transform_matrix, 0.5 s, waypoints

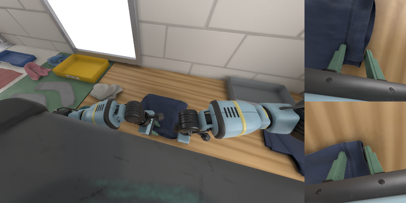R 347 -89 822, 10 -10 -99, -100 1 -10, 38. L 341 45 824, 9 -47 -88, -99 1 -10, 38. Base. Head 15 55. Camera 148 19 1368, 55 15 -82, 26 -97 0
right matrix: -0.022 -0.995 0.095 0.347 -0.995 0.013 -0.097 -0.089 0.095 -0.097 -0.991 0.822; gripper: 0.038
left matrix: -0.057 -0.995 0.086 0.341 -0.882 0.010 -0.471 0.045 0.468 -0.102 -0.878 0.824; gripper: 0.038
base: 0.000 0.000 0.000
head: 0.261 0.961

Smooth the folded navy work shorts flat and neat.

right matrix: -0.024 -0.993 0.117 0.355 -0.995 0.012 -0.101 -0.090 0.099 -0.119 -0.988 0.815; gripper: 0.027
left matrix: -0.065 -0.993 0.102 0.349 -0.885 0.010 -0.466 0.042 0.462 -0.120 -0.879 0.819; gripper: 0.027
head: 0.259 0.961
